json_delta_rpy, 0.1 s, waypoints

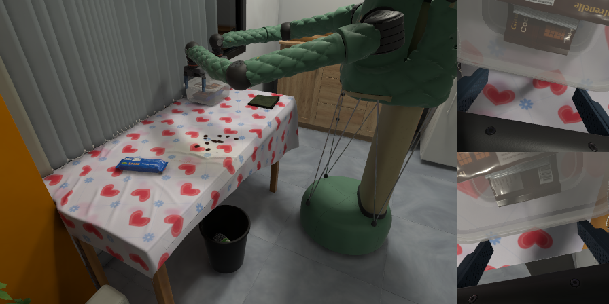R 878 -240 862, -2 -5 -100, 96 -27 0, 110. L 945 9 862, 2 5 -100, -96 27 0, 110. Base. Camera 324 1451 1430, 24 -80 -54, -96 -27 -3

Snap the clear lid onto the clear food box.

{"right": {"position": {"x": 0.8, "y": 4.4, "z": 1.7}, "rotation": {"roll": 1.0, "pitch": -0.5, "yaw": 0.1}}, "left": {"position": {"x": -1.4, "y": -4.9, "z": 1.6}, "rotation": {"roll": -0.7, "pitch": 0.1, "yaw": -0.2}}}
